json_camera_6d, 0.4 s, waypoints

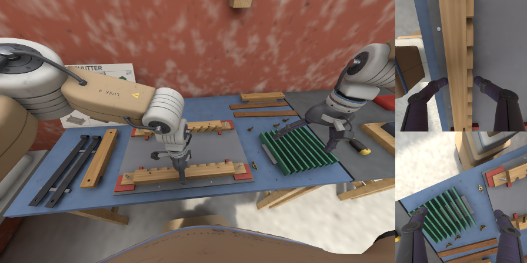R 330 34 417, 0 65 76, -94 -25 21, 126, tips 0 -74 146, 0 74 147. L -52 152 505, 4 65 76, -9 -75 65, 50, tips 0 33 145, 0 -33 146. Base. Camera 530, 0 -65 -76
{"right": {"position": [0.330, 0.034, 0.417], "rotation": [-0.328, 0.720, -0.611, -0.945, -0.248, 0.215], "gripper": 0.126, "thumb": [0.000, -0.074, 0.146], "index": [0.000, 0.074, 0.147]}, "left": {"position": [-0.052, 0.152, 0.505], "rotation": [-0.995, 0.099, -0.027, -0.092, -0.752, 0.653], "gripper": 0.050, "thumb": [0.000, 0.033, 0.145], "index": [0.000, -0.033, 0.146]}, "base": [0.000, 0.000, 0.000]}

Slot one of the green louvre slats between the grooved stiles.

{"right": {"position": [0.332, 0.044, 0.442], "rotation": [-0.193, 0.748, -0.636, -0.981, -0.145, 0.127], "gripper": 0.114, "thumb": [0.000, -0.062, 0.146], "index": [0.000, 0.062, 0.147]}, "left": {"position": [-0.053, 0.145, 0.497], "rotation": [-0.995, 0.099, -0.027, -0.093, -0.752, 0.652], "gripper": 0.054, "thumb": [0.000, 0.036, 0.145], "index": [0.000, -0.036, 0.146]}, "base": [0.000, 0.000, 0.001]}
